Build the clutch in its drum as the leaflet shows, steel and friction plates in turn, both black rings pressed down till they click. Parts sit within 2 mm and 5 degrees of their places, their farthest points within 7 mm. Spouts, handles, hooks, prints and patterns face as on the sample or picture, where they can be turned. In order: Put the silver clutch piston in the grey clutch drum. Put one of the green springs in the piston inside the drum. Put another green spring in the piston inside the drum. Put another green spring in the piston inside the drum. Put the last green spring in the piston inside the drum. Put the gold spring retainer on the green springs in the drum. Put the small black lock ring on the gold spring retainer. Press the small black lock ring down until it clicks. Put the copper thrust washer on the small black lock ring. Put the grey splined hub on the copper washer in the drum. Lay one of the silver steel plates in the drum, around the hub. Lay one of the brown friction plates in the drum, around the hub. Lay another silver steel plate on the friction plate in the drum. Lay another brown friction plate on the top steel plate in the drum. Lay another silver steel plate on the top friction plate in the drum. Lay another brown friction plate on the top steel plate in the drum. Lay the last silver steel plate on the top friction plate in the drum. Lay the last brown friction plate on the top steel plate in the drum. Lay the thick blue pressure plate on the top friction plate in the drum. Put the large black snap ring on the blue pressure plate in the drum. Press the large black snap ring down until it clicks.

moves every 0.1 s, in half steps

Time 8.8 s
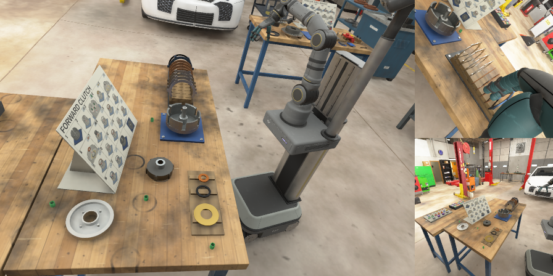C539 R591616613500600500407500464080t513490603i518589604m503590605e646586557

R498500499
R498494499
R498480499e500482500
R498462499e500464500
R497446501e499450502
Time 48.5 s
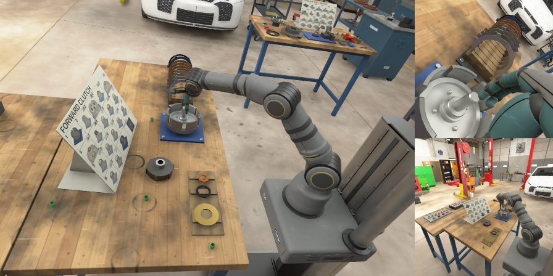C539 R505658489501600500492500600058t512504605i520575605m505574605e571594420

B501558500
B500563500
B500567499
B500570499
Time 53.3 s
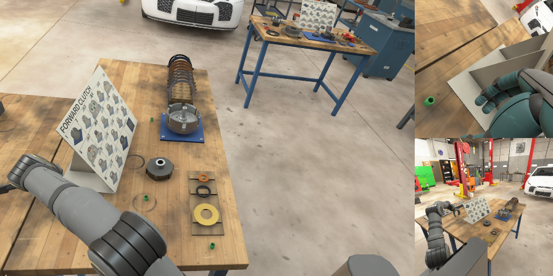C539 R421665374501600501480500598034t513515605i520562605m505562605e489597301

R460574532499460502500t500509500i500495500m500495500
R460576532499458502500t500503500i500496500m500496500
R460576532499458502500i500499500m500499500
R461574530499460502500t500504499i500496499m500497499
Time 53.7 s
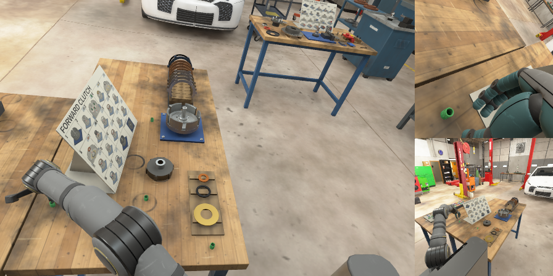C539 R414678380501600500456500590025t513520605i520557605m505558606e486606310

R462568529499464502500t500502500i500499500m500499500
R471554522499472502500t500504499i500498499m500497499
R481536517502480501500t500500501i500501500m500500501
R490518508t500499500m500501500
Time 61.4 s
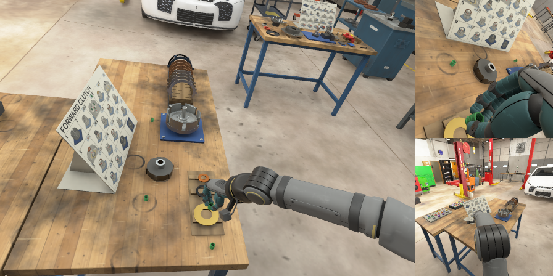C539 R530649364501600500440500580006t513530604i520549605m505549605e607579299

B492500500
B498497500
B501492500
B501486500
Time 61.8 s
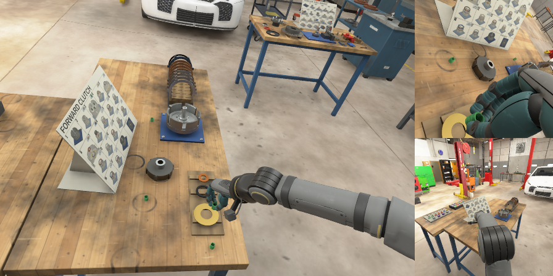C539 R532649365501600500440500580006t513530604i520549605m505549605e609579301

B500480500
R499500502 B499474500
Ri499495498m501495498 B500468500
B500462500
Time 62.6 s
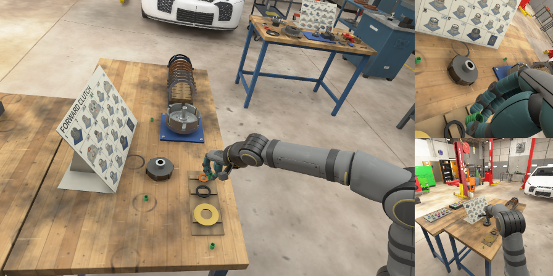C539 R529649394501600500441500580007t512529604i520549604m506549605e606579330

B500439500
Rt500506498 B500436500
B500432500
B500429499
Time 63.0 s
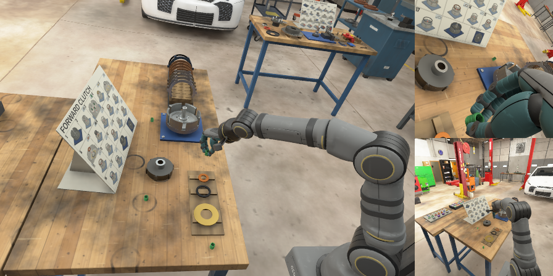C539 R526649421501600500441500580007t512529604i519549604m505550605e603579356

B500427499
B500425500
B500424500
B500423500
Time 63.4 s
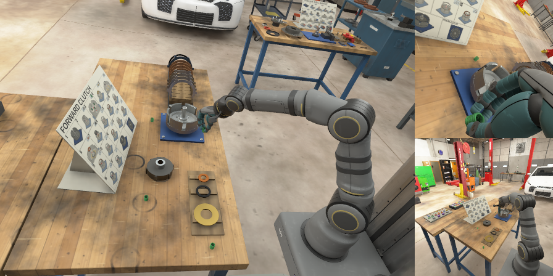C539 R523649452501600500441500581007t512529604i519549604m505550605e600579387

B500422499
B500421500
B500422500
B500423500
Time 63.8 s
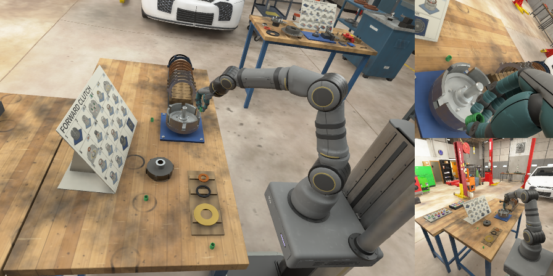C539 R519649484501600500441500581007t512529604i519549604m505550605e596579419

B500425499
B500426499
B500429499
B500431500
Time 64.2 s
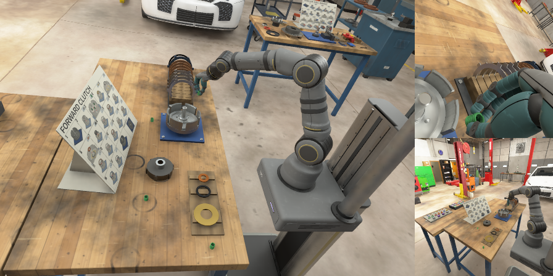C539 R516649515501600500441500581007t512529604i519549604m505550605e593579449

Rt501506498m500496498 B500435500
B500438500
B500442499
B500446499
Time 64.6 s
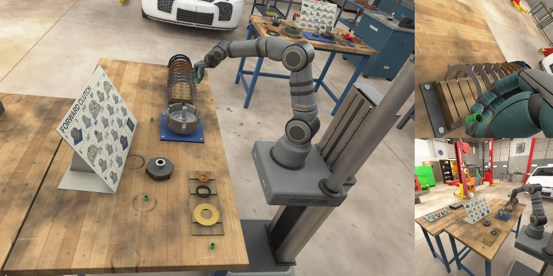C539 R514649541501600500441500581007t513529604i519549604m505549605e590579475

B500451500
B500456500
B500461500
B500466500
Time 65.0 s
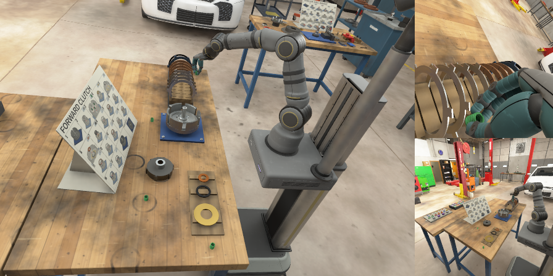C539 R512649559501600500441500581007t513529604i519549604m505549605e589579494

B500472500
B500478500
B500484500
B500490500
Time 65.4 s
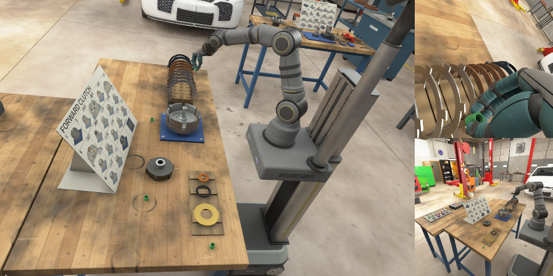C539 R511649569501600500441500581007t513529604i519549604m505549605e588579504

B500495500
hold
hold
hold
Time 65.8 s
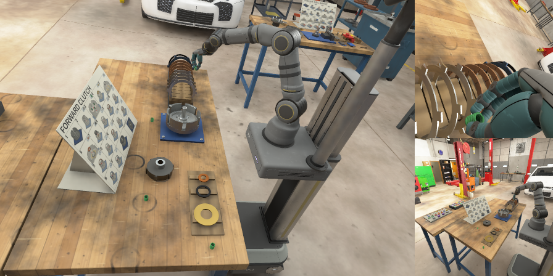C539 R511649570501600500441500581007t513529604i519549604m505549605e587579505

hold
R500502488
R499504474500498500500
R498508445500494500500
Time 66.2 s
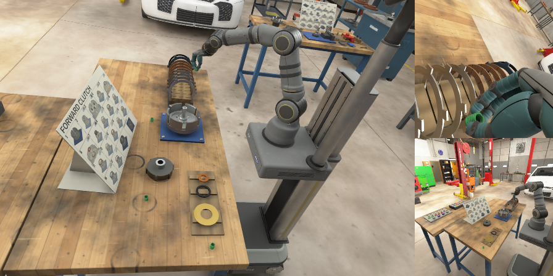C539 R511650567501600500441500580007t513529604i519549604m505549605e588578504

R498512422500492500500
R498516398502490501500
R498518387501490503500
R497520380501490503500
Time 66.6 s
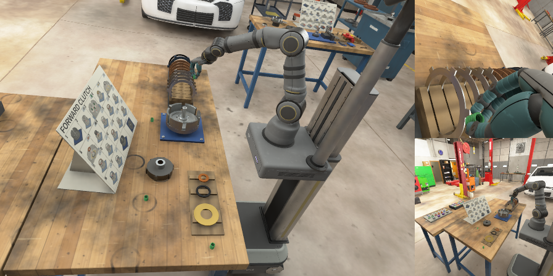C539 R510653550499600501436499577007t513529604i519549604m505549605e592575497

R495520379499490502500
R495520379500490500500
R495520379500490500500
R496526381500488500500
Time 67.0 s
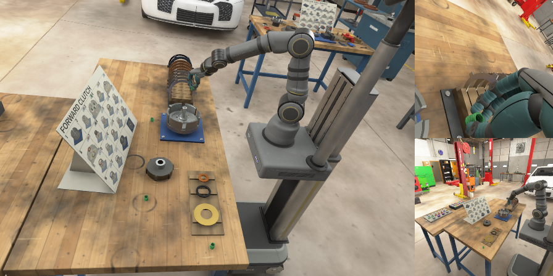C539 R509656528499600502431498573007t513529604i519549604m505549605e596573491

R496536389500490500500
R498556417500492500500
R498576448
R500588477
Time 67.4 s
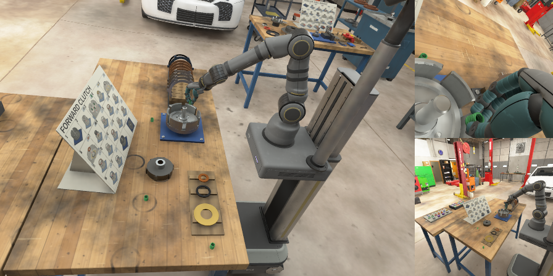C539 R509667514498600502428497569007t513529604i519549604m505549605e594574489

R500586493
R501568498
R500546500
R500524500
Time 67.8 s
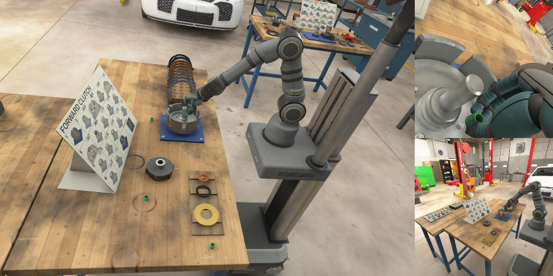C539 R509678513498600502428498569007t513529604i519549604m505549605e586577489

hold
hold
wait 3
R498500503
hold
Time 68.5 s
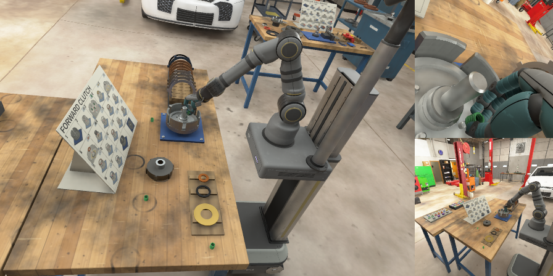C539 R509679513498600502428498569007t513529604i519549604m505549605e585577489

R498500503
hold
hold
R499506502
R499512502
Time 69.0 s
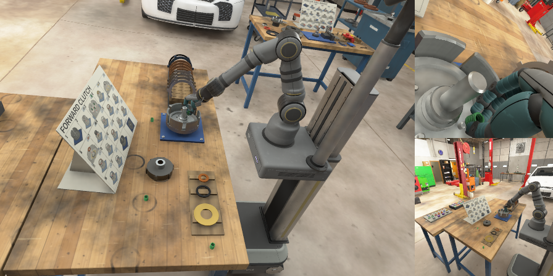C539 R509680514498600502428498569007t513529604i519549604m505549605e585577489

R499520502
R499522502
R500522500
R500518500
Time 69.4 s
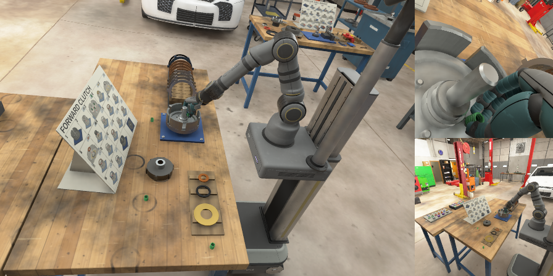C539 R509683514498600502428498569007t513529604i519549604m505549605e582578489

hold
hold
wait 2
Rt500503499i500499500m500498499
Rt501500500i500499500m500499500
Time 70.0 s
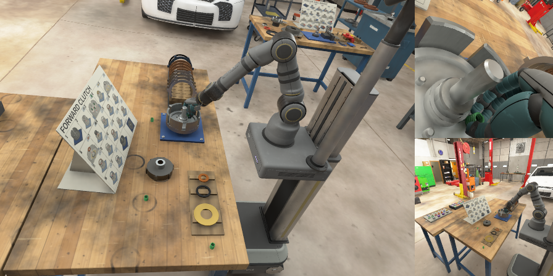C539 R509684514498600502428498569007t513529604i520549605m505549605e581579489

Rt500499500i500501500m500501500
Rt500498500i500502500m500502500
Rt499498500i500503500m500503500
Rt500497500i500503500m500503500
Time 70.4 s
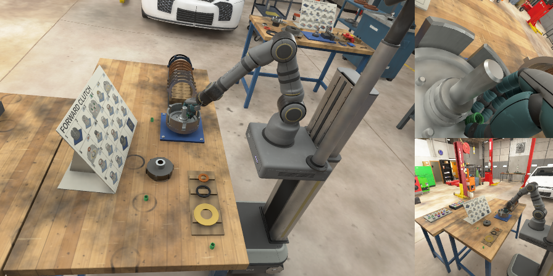C539 R509684514498600502428498569012t513527604i520552605m505551605e581579489

Rt500497500i500503500m500504500
Rt500497500i500503500m500504500
Rt500497500
Ri500502500
